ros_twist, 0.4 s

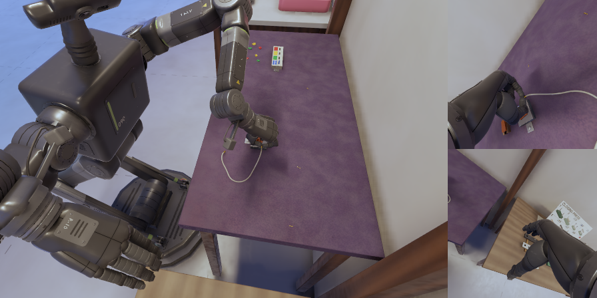R 332 -379 1055, 0 0 -100, 100 0 0, 96, tips 15 -12 123, 21 106 124, 4 106 125, -13 107 122, -28 104 102. L 507 61 855, -2 25 -97, -100 -9 0, 0, tips 18 -38 106, 19 -53 108, 7 -45 63, -10 -43 56, -22 -42 51. Base. Camera 540 -454 1480, -19 59 -78, 96 26 -3

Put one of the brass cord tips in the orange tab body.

right_twist: {linear: {x: 0.000, y: 0.000, z: 0.000}, angular: {x: 0.00, y: 0.00, z: 0.00}}
right_gripper: {position: 0.096}
right_thumb: {thumb_x: 0.000, thumb_y: 0.000, thumb_z: 0.000}
right_index: {index_x: 0.000, index_y: 0.000, index_z: 0.000}
right_middle: {middle_x: 0.000, middle_y: 0.000, middle_z: 0.000}
right_ring: {ring_x: 0.000, ring_y: 0.000, ring_z: 0.000}
right_little: {little_x: 0.000, little_y: 0.000, little_z: 0.000}
left_twist: {linear: {x: -0.026, y: 0.123, z: -0.068}, angular: {x: 0.15, y: 0.02, z: -0.01}}
left_gripper: {position: 0.000}
left_thumb: {thumb_x: 0.000, thumb_y: 0.000, thumb_z: 0.000}
left_index: {index_x: 0.000, index_y: 0.000, index_z: 0.000}
left_middle: {middle_x: 0.000, middle_y: 0.000, middle_z: 0.000}
left_ring: {ring_x: 0.000, ring_y: 0.000, ring_z: 0.000}
left_little: {little_x: 0.000, little_y: 0.000, little_z: 0.000}
cmd_vel: {linear: {x: 0.000, y: 0.000}, angular: {z: 0.000}}
